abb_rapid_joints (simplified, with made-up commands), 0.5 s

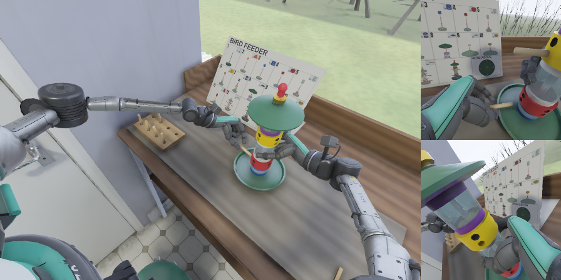R joints 89 20 -122 47 16 56 148, 582 0 1074, -48 78 -39, 85 52 0, 42, tips 15 15 124, 24 70 125, 7 74 124, -11 44 55, -22 42 51. L joints 74 44 -89 81 84 -25 48, 609 87 1000, -1 -64 -76, -100 1 0, 9, tips 15 -30 125, 16 -63 126, 6 -44 74, -10 -40 66, -22 -39 60. Torso joints 366. Base. Camera 200 -159 1538, 48 47 -74, 69 -73 -1
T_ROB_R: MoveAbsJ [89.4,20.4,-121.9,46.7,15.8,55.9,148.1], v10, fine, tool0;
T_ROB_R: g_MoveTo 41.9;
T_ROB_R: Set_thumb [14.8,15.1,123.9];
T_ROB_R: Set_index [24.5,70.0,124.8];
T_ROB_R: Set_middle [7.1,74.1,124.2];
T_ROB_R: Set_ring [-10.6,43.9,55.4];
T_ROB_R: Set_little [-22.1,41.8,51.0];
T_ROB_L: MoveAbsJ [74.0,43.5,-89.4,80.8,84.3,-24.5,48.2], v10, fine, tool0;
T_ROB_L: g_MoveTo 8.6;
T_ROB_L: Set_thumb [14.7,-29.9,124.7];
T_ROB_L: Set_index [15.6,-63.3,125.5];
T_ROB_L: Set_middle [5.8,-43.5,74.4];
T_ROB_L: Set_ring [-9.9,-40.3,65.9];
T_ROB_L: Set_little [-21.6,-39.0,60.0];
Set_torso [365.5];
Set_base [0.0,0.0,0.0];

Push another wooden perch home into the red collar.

T_ROB_R: MoveAbsJ [89.1,20.1,-121.8,46.2,15.9,56.1,148.1], v10, fine, tool0;
T_ROB_R: g_MoveTo 27.3;
T_ROB_R: Set_thumb [17.8,63.1,106.9];
T_ROB_R: Set_index [22.2,49.4,118.0];
T_ROB_R: Set_middle [5.6,52.1,115.3];
T_ROB_R: Set_ring [-10.2,43.0,55.7];
T_ROB_R: Set_little [-21.3,40.9,51.9];
T_ROB_L: MoveAbsJ [72.9,42.5,-89.4,79.4,84.2,-23.6,47.6], v30, fine, tool0;
T_ROB_L: g_MoveTo 8.5;
T_ROB_L: Set_thumb [14.7,-29.7,124.7];
T_ROB_L: Set_index [15.8,-64.2,125.6];
T_ROB_L: Set_middle [5.7,-43.4,74.4];
T_ROB_L: Set_little [-21.3,-39.0,60.1];
Set_base [-0.1,-0.1,0.0];
